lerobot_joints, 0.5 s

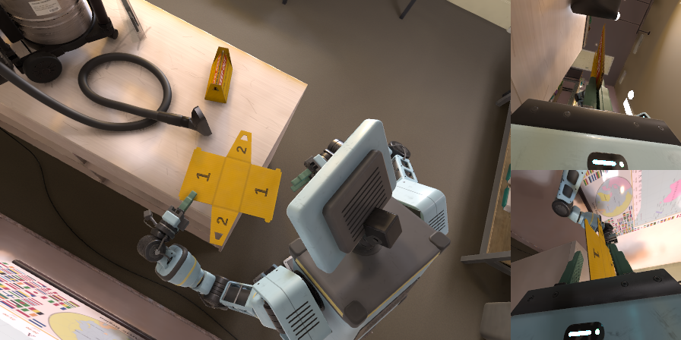R joints 65 47 -45 136 -74 39 -114, 337 -15 154, -6 99 -15, 14 15 98, 49. L joints 43 19 26 104 -79 91 39, 495 294 122, 39 -92 -1, 1 0 100, 2. Torso joints 429. Base. Camera 221 389 1129, 22 -30 -93, -55 -82 14
{"right_j1.pos": 64.7, "right_j2.pos": 46.9, "right_j3.pos": -45.4, "right_j4.pos": 135.6, "right_j5.pos": -74.4, "right_j6.pos": 39.4, "right_j7.pos": -114.1, "right_grip.pos": 45, "left_j1.pos": 42.7, "left_j2.pos": 19.4, "left_j3.pos": 25.9, "left_j4.pos": 104.2, "left_j5.pos": -79.0, "left_j6.pos": 91.1, "left_j7.pos": 39.4, "left_grip.pos": 2, "t1.pos": 429.3, "forward.pos": 0.0, "left.pos": 0.0, "turn_left.pos": 0.0}

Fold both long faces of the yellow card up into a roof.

{"right_j1.pos": 55.4, "right_j2.pos": 36.4, "right_j3.pos": -46.6, "right_j4.pos": 127.3, "right_j5.pos": -74.8, "right_j6.pos": 36.5, "right_j7.pos": -138.0, "right_grip.pos": 36, "left_j1.pos": 42.6, "left_j2.pos": 19.4, "left_j3.pos": 26.0, "left_j4.pos": 104.1, "left_j5.pos": -78.9, "left_j6.pos": 91.1, "left_j7.pos": 39.5, "left_grip.pos": 0, "t1.pos": 429.3, "forward.pos": 0.1, "left.pos": 0.0, "turn_left.pos": 0.0}
